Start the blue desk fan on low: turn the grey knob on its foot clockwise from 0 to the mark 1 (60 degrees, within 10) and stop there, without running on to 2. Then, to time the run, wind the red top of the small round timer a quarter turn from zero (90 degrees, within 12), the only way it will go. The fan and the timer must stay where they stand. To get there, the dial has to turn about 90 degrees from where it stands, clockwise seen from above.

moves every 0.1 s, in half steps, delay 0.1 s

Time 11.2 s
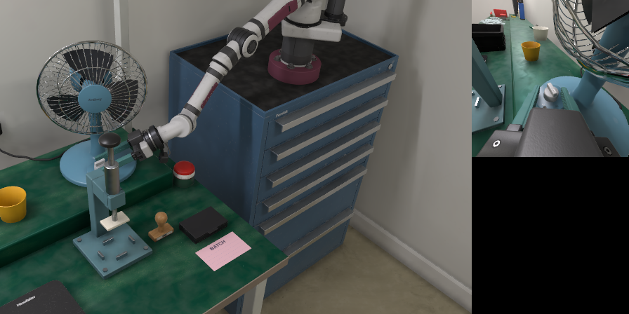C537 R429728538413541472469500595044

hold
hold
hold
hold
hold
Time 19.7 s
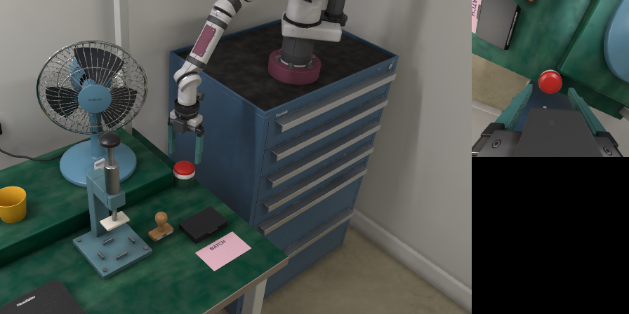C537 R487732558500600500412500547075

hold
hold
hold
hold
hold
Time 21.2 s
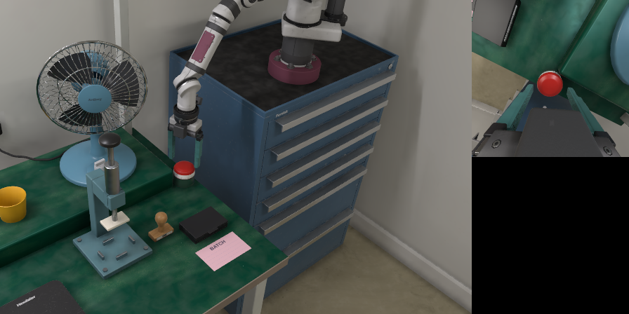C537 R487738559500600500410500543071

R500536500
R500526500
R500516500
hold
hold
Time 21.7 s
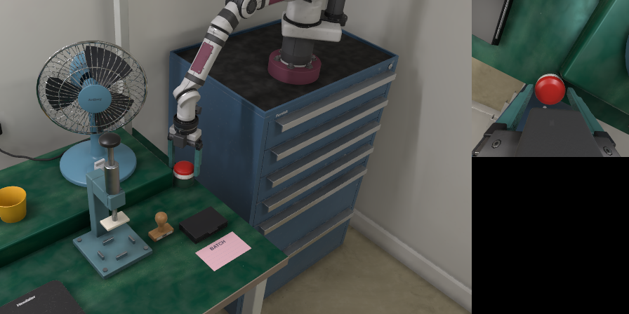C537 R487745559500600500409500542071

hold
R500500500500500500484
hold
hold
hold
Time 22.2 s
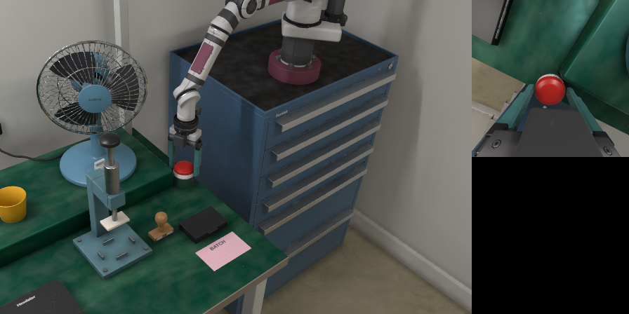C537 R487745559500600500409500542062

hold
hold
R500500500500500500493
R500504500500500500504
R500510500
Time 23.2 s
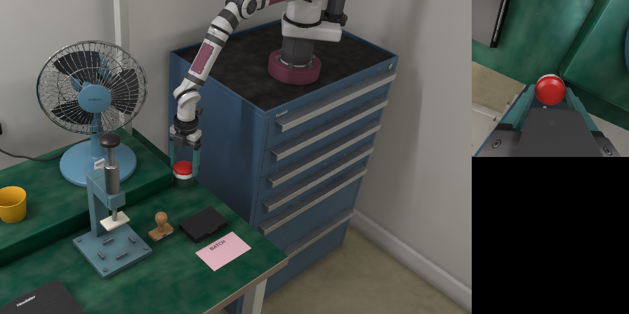C537 R487745559500600500413500548061

R500514500500566500500
R500514500500574500500
R500514500500574500500
R500514500500574500500
R499514502500574500500
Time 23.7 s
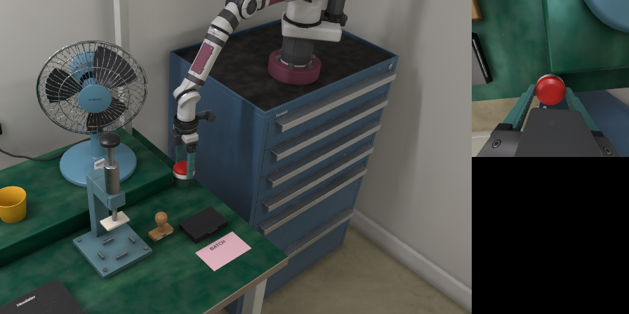C537 R487745559500600500456500590061

R499514502500574500500
R499514502500574500500
R499514502500574500500
R499514502500572500500
R499514502502560501500
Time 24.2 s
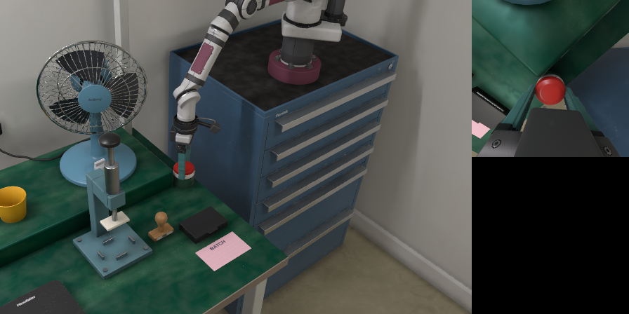C537 R487745558500600500521500598061

R499512502502544501500
R499506502500524500500
R499500502500510500510
hold
hold
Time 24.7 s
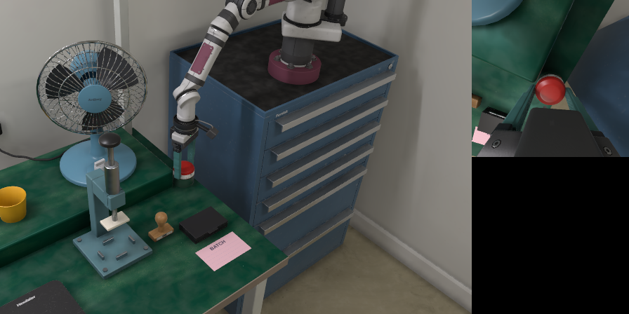C537 R487745559500600500547500588067

hold
R500498500
hold
hold
hold
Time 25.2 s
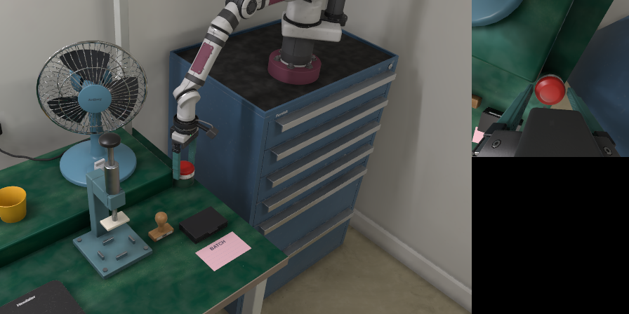C537 R487745559500600500547500588071

hold
hold
hold
hold
hold
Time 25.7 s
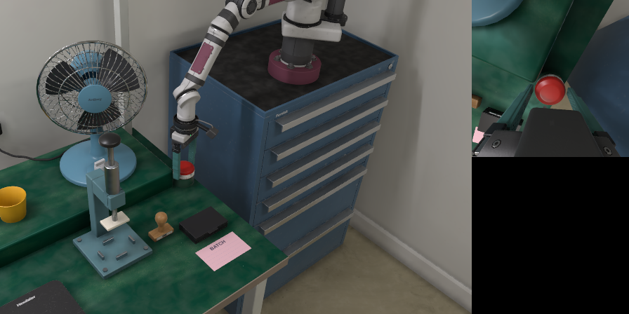C537 R487745559500600500547500588071

R500484500
R500464500
R500438500
R500416500
R500408500
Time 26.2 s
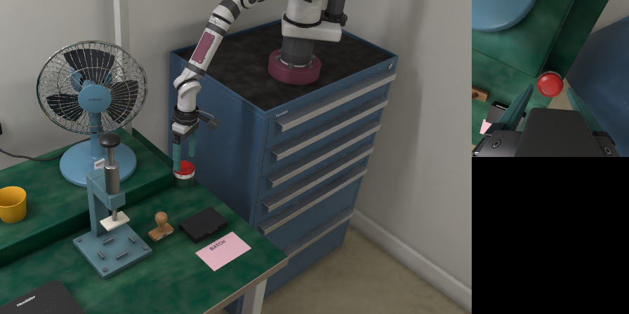C537 R487735559500600500547500588071

R500414500
R500434500
R501458503
R501480503
R500494500
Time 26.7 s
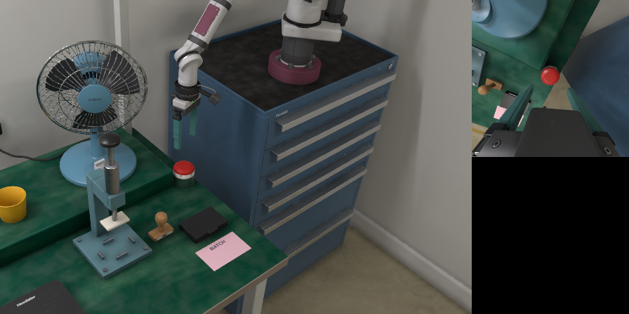C537 R487717559500600500547500588071

hold
R500500500
hold
hold
hold
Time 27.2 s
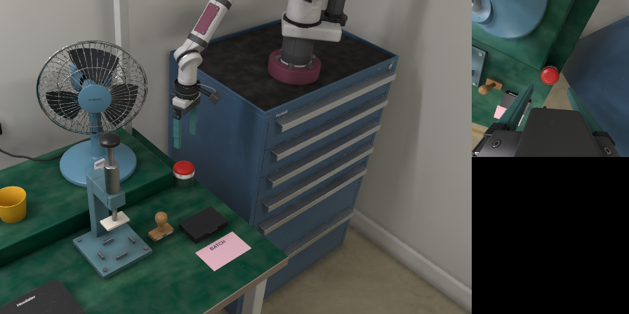C537 R487717559500600500547500588071

hold
hold
hold
hold
hold
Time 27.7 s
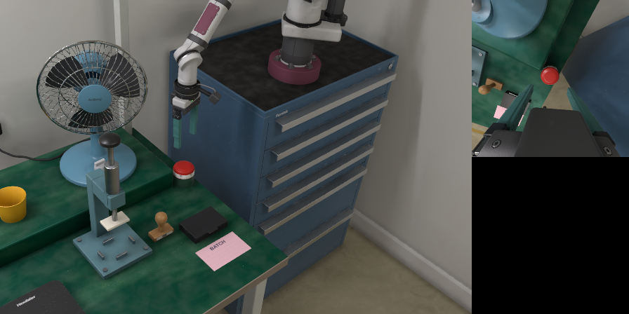C537 R487717559500600500547500588071

hold
hold
hold
hold
hold
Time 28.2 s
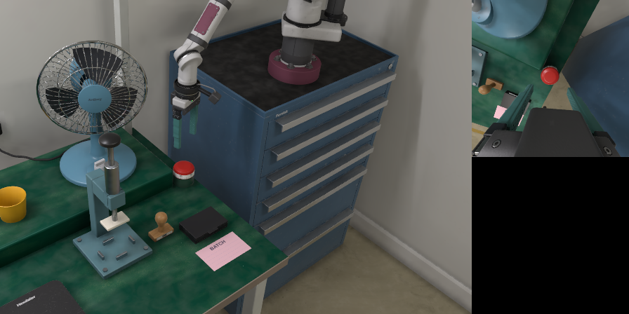C537 R487717559500600500547500588071

hold
hold
hold
hold
hold
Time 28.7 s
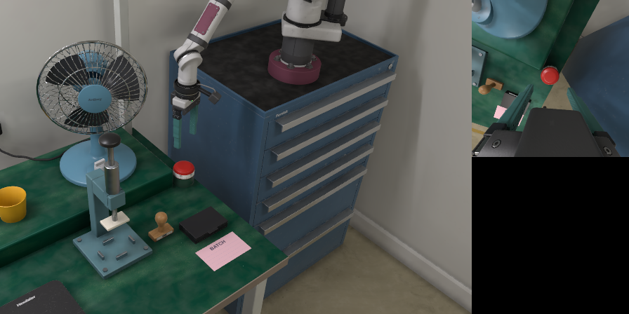C537 R487717559500600500547500588071

hold
hold
hold
hold
hold
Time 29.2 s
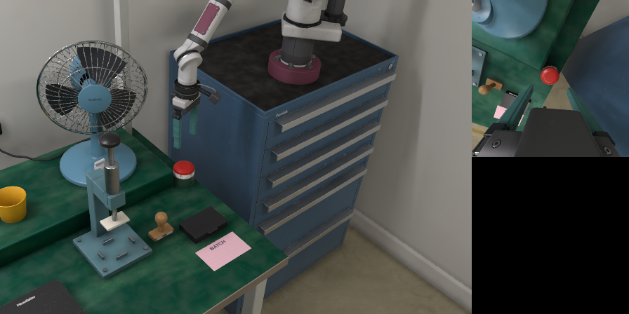C537 R487717559500600500547500588071

hold
hold
hold
hold
hold
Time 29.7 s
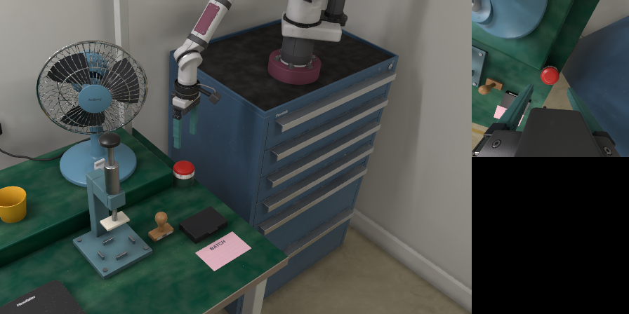C537 R487717559500600500547500588071

hold
hold
hold
hold
hold
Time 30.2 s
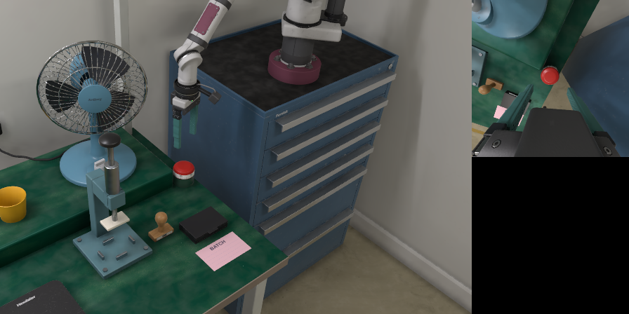C537 R487717559500600500547500588071

hold
hold
hold
hold
hold
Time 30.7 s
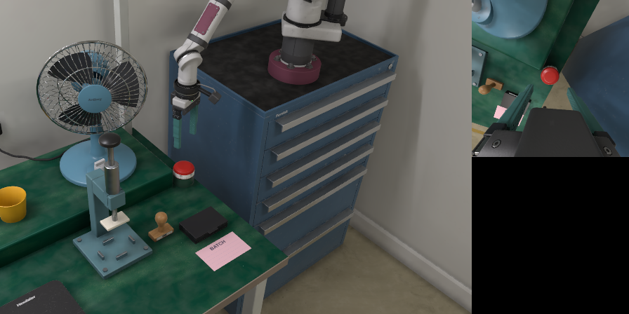C537 R487717559500600500547500588071

hold
hold
hold
hold
hold
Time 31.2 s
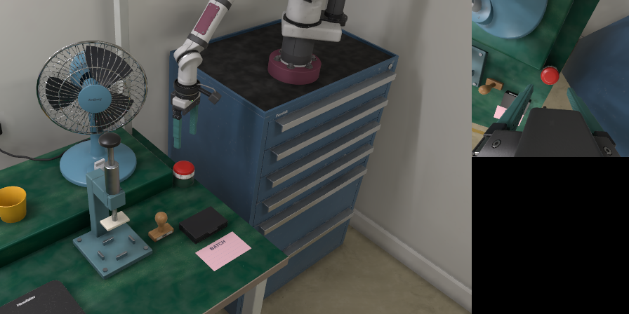C537 R487717559500600500547500588071

hold
hold
hold
hold
hold
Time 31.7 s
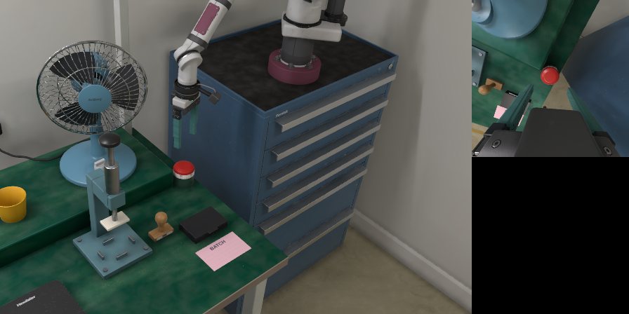C537 R487717559500600500547500588071

hold
hold
hold
hold
hold
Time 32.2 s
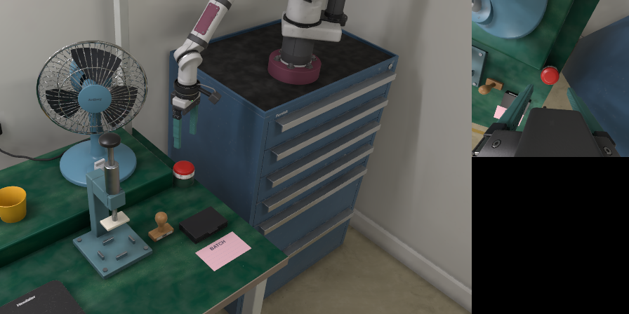C537 R487717559500600500547500588071

done
